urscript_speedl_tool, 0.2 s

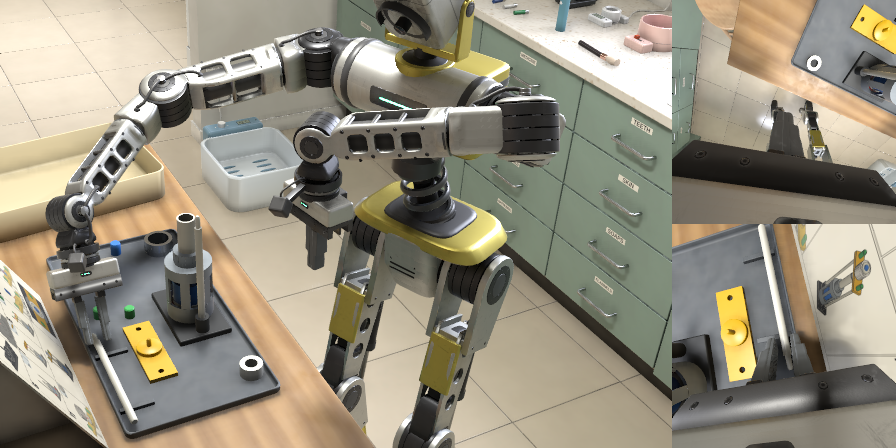R -356 1027 1238, 23 87 -44, -89 0 -46, 19. L 4 829 1195, 1 100 -1, -62 1 78, 0. Camera 1909, 2 54 84, 100 -4 0

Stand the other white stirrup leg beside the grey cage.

speedl(in_tool([-0.034, 0.002, 0.050, 0.00, 0.00, 0.00]), a=5) # right
rq_move(210) # right
speedl(in_tool([0.000, 0.000, 0.000, 0.00, 0.00, 0.00]), a=5) # left
rq_move(255) # left
